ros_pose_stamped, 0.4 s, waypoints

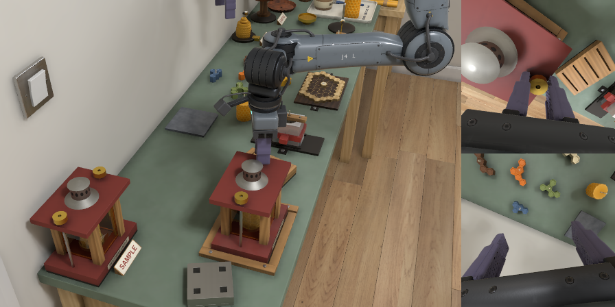R 218 -326 268, 0 0 -100, 0 100 0, 94. L 306 249 170, 0 0 -100, -26 -97 0, 26. Base. Camera 639 1112 869, -23 -76 -60, -96 29 0
right_pose: {position: {x: 0.2180, y: -0.3256, z: 0.2682}, orientation: {x: 0.000, y: 1.000, z: 0.000, w: 0.000}}
right_gripper: {position: 0.0940}
left_pose: {position: {x: 0.3056, y: 0.2489, z: 0.1698}, orientation: {x: 0.991, y: -0.131, z: -0.002, w: 0.000}}
left_gripper: {position: 0.0263}
base: {forward: 0.0000, left: 0.0000, turn_left: 0.000}

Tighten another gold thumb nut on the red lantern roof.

right_pose: {position: {x: 0.2179, y: -0.3255, z: 0.2683}, orientation: {x: 0.000, y: 1.000, z: 0.000, w: 0.000}}
left_pose: {position: {x: 0.3043, y: 0.2482, z: 0.1698}, orientation: {x: 0.982, y: -0.187, z: -0.002, w: 0.001}}
left_gripper: {position: 0.0139}
